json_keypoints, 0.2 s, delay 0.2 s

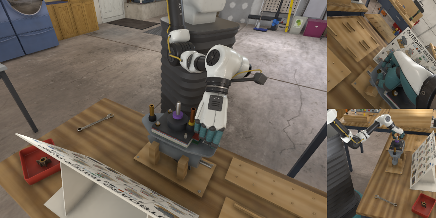R 532 -339 177, 0 -1 -100, 72 -69 1, 10, tips 18 29 106, 18 65 107, 6 43 74, -10 40 66, -21 39 60. Base. Camera 781 -631 562, -70 38 -61, 47 88 1
{"arm": {"points": [532.5, -338.4, 297.4, 521.4, -329.0, 177.4, 543.4, -349.9, 177.5], "thumb": [17.8, 29.0, 106.2], "index": [18.0, 65.2, 107.3], "middle": [6.4, 43.5, 74.1], "ring": [-9.6, 40.2, 66.1], "little": [-21.2, 39.1, 59.7]}, "base": [0.0, 0.0, 0.000]}

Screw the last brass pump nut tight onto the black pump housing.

{"arm": {"points": [532.7, -338.8, 293.8, 521.6, -328.7, 173.8, 543.5, -349.6, 173.8], "thumb": [17.7, 28.9, 106.3], "index": [18.0, 65.2, 107.2], "middle": [6.4, 43.5, 74.2], "little": [-21.2, 39.4, 59.3]}, "base": [-0.1, 0.0, 0.000]}
